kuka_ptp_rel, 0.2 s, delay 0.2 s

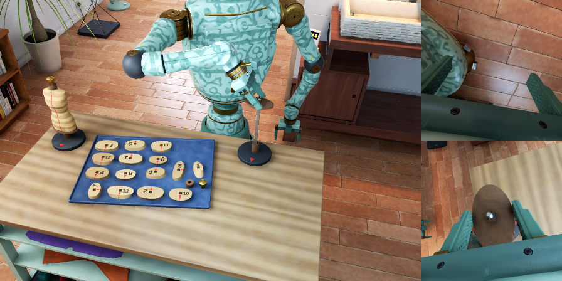R joints 95 40 -81 121 -123 71 6, 464 -31 1092, 34 55 -77, 85 -53 0, 58. L joints 7 37 -103 54 -18 -21 100, 12 358 462, 0 0 -100, 47 88 0, 110. Torso joints 338. Base. Camera 1489 -498 1862, -73 21 -65, 27 96 0

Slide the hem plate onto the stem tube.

R: PTP_REL {A1 -5.42, A2 -0.15, A3 -2.37, A4 -0.92, A5 -5.43, A6 -3.81, A7 1.37}
R: GRIP(51.8)
